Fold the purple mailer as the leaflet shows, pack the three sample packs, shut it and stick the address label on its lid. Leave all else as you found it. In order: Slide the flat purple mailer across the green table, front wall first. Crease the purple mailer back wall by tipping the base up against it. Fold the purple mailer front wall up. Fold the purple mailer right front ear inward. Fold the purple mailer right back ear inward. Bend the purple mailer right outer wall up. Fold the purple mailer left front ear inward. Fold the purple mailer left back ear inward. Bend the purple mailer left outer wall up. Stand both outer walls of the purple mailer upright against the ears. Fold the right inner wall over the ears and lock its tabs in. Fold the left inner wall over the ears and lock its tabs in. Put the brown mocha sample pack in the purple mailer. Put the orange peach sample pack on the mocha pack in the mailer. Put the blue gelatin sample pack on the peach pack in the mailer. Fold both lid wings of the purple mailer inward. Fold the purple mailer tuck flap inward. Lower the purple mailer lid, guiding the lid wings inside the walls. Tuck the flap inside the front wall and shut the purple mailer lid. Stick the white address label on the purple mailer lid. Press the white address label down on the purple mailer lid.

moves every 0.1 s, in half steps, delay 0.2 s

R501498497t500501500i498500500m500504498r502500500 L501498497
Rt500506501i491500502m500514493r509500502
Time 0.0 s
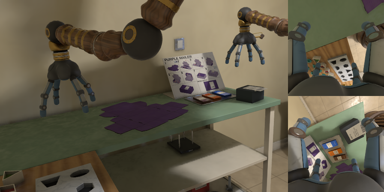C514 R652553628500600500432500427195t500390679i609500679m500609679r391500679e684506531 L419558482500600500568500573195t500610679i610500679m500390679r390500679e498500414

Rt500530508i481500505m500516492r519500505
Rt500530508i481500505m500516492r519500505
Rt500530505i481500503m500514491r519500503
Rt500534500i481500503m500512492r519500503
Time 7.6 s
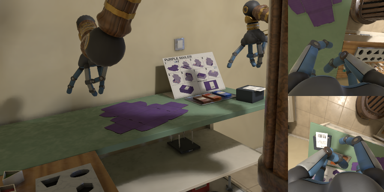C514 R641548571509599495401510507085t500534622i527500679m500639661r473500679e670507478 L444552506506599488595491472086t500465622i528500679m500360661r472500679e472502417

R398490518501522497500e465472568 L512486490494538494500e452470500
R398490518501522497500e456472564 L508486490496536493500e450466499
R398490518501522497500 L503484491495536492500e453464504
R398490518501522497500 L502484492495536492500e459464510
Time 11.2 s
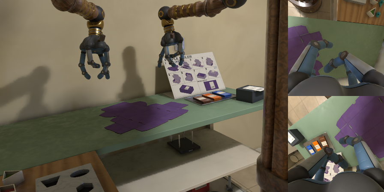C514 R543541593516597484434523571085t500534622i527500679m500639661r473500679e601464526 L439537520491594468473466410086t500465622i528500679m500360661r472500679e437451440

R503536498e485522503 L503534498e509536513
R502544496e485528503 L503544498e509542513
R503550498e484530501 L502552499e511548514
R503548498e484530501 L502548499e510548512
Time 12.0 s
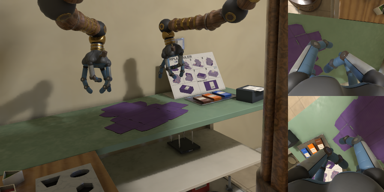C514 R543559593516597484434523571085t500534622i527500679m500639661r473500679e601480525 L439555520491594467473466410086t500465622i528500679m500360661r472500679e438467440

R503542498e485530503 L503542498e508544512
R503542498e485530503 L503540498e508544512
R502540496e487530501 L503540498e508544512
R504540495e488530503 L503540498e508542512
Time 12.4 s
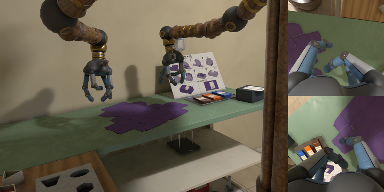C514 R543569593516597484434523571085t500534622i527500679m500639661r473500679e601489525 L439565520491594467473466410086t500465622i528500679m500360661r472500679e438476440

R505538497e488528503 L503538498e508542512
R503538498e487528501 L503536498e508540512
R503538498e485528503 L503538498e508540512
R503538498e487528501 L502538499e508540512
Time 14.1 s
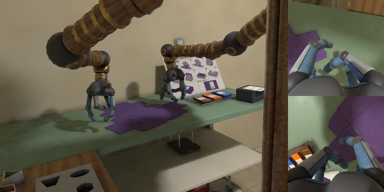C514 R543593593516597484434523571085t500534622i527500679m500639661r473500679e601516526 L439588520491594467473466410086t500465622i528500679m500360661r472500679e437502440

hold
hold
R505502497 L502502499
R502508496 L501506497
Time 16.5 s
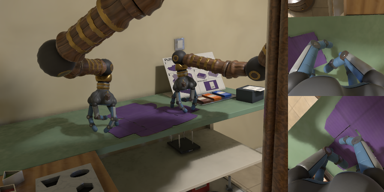C514 R553601567511598484443520580084t500534622i527500679m500638662r473500679e620543508 L440597509486595471461468414086t500465622i528500679m502360660r472500679e434508429

R528502437495508496500m502504498e552506500 L512500474496512500500m497501501
R528502437494508499500m504503498e555502500 L512500474496512500500m499505503
R527502438494508499500m506498501e551502498 L510500475497510502500m501505503
R524500437494508499500m506494504e547502496 L510500475497510502500m504505503
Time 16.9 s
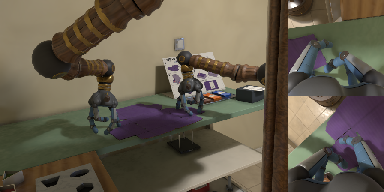C514 R558602556511598483448520583090t500534622i527500679m498644658r473500679e631549503 L442597505485595471456468416090t500465622i528500679m498355657r472500679e432508424

R524500437494508499500m504494504e543504494 L512502474494510502500m507505503
R525502439494508499500m501494504e541504490 L512502474494510502500m509505502
R525502439496508498500m497494504e538504490 L512504474494512502500m509503502
R523502440496508498500m494493504e536504489 L512504474494512502500m507501500
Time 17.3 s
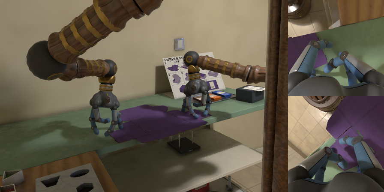C514 R563602541509598482455520587088t500534622i527500679m503642659r473500679e643552499 L444597499482595473450468420085t500465622i528500679m500361661r472500679e431508420

R520502449494506499500m492494504e525502491 L509504477494510502500m503497498
R515502464494504499500m493495503e514500496 L508502483495508503500m498496498
R509502480493502497500m497498501e502498503 Lm493495497
Rm502499501e495496508 Lm491497498
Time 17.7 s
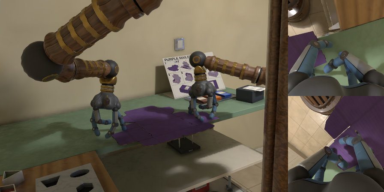C514 R567602530508598482459519589085t500534622i527500679m496638661r473500679e652554495 L445597495481595475445468423085t500465622i528500679m505361661r472500679e429508415

Rm508501500 L502500499494502502500m490499499
Rm511502499 Lm493502501
Rm511502499 Lm497505503
Rm509501500 Lm504505503
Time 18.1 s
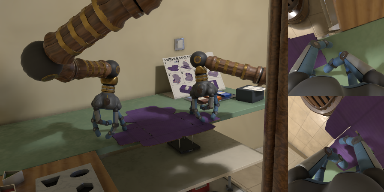C514 R568602528508598482460520590086t500534622i527500679m497640661r473500679e653554494 L446597494481595474444468424089t500465622i528500679m496357658r472500679e429508415

R501496497m505498501 L499496498m510505503
R499488498m500495503e500486522 L499488498m511505503
R499476498497498499500m493496502e506476534 L501476497m511503501
R504468495498496501500m489495503e515470538 L503468501498502501500m507499499
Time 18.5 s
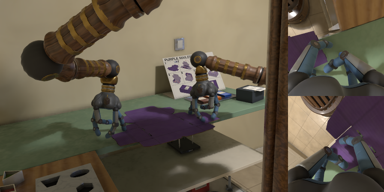C514 R568601528508598481461521590088t500534622i527500679m507642659r473500679e653554494 L446597494481595474444467424083t500465622i528500679m500362662r472500679e429508415

R519472471502484503500m493499500e538468530 L504476517500516500500m498497498
R533480443505470504500m499501499e562464527 L506488532501530497500m493496498
R541484434506462506500m503503498e573454532 L508494542502538496500m493497499
R541484434504462507500e571442540 L510494546502538496500
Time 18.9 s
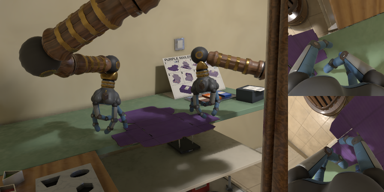C514 R570596524509598483453519586083t500534622i527500679m497637662r473500679e658548500 L445592497479594475438467429083t500465622i528500679m506362662r472500679e428505417

R537484436504462507500e564432547 L514494548502538496500
R533488441504462507500e552424552 L512494549504538495500
R530492443503462505500e541428545 L516496551506538494500
R525498443504462507500e531452525 L519496552504538495500
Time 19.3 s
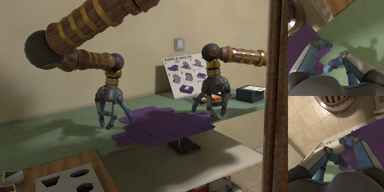C514 R578593510508599491430512570085t500534622i527500679m500639661r473500679e674537508 L448591508476595482419470450086t500465622i528500679m501360661r472500679e429501424

R519508440505468508500e529482500 L523498554504538495500
R512520438506474513500e527496487 L522498557504538495500
R505530430508480516500e528506477 L524498560504538495500
R502538425509486518500 L526500562504538495500
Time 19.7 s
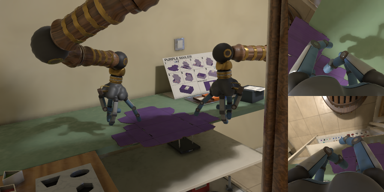C514 R582594498504600497414505550085t500534622i527500679m500639661r473500679e682526513 L452591520476597492407475475086t500465622i528500679m500360661r472500679e430498431

R496548427509488521500 L527500564504538495500
R493558433509488521500 L528500565502538496500
R492564450506492517500 L530502569503538498500
R492564472504496509500 L528502570503538501500e533490555
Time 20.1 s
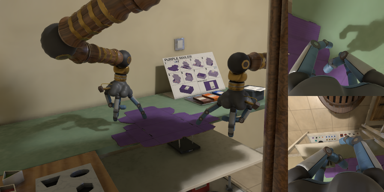C514 R581603483490599504409489540085t500534622i527500679m500639661r473500679e688529507 L457591535479598500402479502086t500465622i528500679m500360661r472500679e434496439

R492558488500498504500 L528502570503538501500e536488556
R492552495 L531504570503538501500
R494538499 L535504570503538501500
R498524497 L537506569503538501500
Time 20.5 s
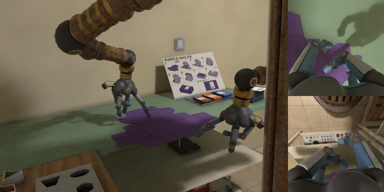C514 R579617478484598506408483536085t500534622i527500679m500639661r473500679e689532503 L463592551480598506407479530086t500465622i528500679m500360661r472500679e441494451

R499510498 L540504569503538501500
L543506567503538501500
L544506565503538501500
L547506562503538501500e557500549
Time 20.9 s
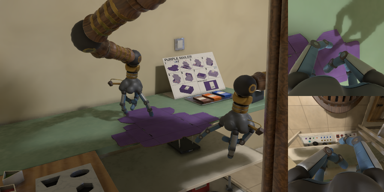C514 R578621477484598506408483536085t500534622i527500679m500639661r473500679e688534502 L472594567482598512420479556086t500465622i528500679m500360661r472500679e451494462

R501500497 L549504559503538501500e557496549
L546504554503536501500
L529514531503522501500
L512522507
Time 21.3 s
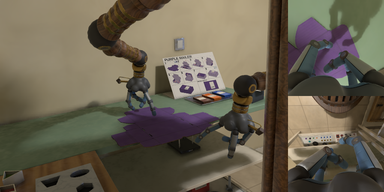C514 R578622477484598506408482536085t500534622i527500679m500639661r473500679e688534502 L482596581486598517439478576086t500465622i528500679m500360661r472500679e463493472

L500526496
L497524495
L498520497500500500500
L500518496m499503502
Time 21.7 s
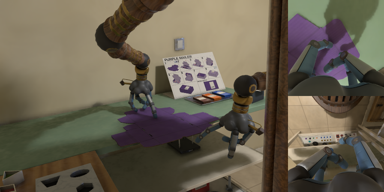C514 R578622477483598506408482536085t500534622i527500679m500639661r473500679e688534502 L485600584487597519444478580087t500465622i528500679m500359660r472500679e468496475

L502516496m500505503
R499498498 Lm500505503
L500510496m500505503
hold
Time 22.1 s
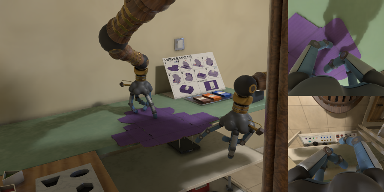C514 R578622477483598506409482536085t500534622i527500679m500639661r473500679e688534502 L485602584490598515444482581085t500465622i528500679m500360661r472500679e471497476

Lm499502501
Lm499500500
R497500499 Lm499498499
R494500499 Lm499497498
R494498499 Lm499496498
hold
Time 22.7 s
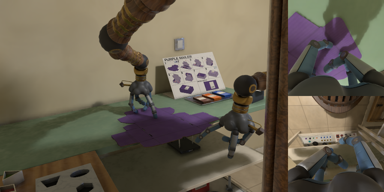C514 R578622477483598506409482536085t500534622i527500679m500639661r473500679e688534502 L485602584490598515444482581085t500465622i528500679m500361661r472500679e471497476

Lm500498499
Lm501504503
R499500498 Lm502505503
R492504503 Lm502505503
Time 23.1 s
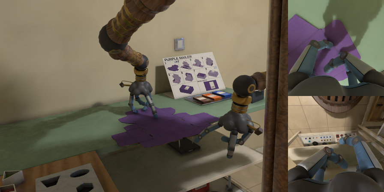C514 R577621478484598506408482536085t500534622i527500679m500639661r473500679e687534502 L485602584489598515444481581090t500465622i528500679m499355657r472500679e471497476

R481506512 Lm502505503
R468504521 Lm502505503
R460500526501502502500 Lm501505503
R465478520502506503500m499503498 Lm500506503
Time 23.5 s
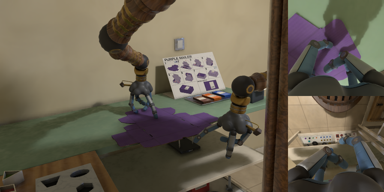C514 R576622479483598506409482536085t500534622i527500679m500639661r473500679e686535502 L485602583490598515444482581087t500465622i528500679m501358659r472500679e471498476

R473456517503510505500m495507495 Lm499502501
R473444517504514507500m491509494 Lm498496498
R469442522503518508500m489509494
R465440527502520506500m490509493 Lm498495497
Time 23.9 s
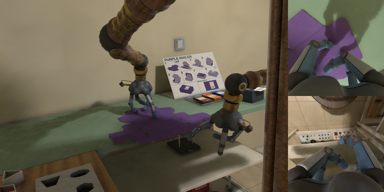C514 R569618482481598508409479537081t500534622i527500679m504634665r473500679e682537503 L485601584490598515443482581080t500465622i528500679m501366664r472500679e472497477

R461440528500518504500m494504496 Lm499495497
R460438530501516502500m501500500 Lm500495497
R458440534500514500500m508496502 Lm501495497
R457442540498514497500m511496503 Lm502496498
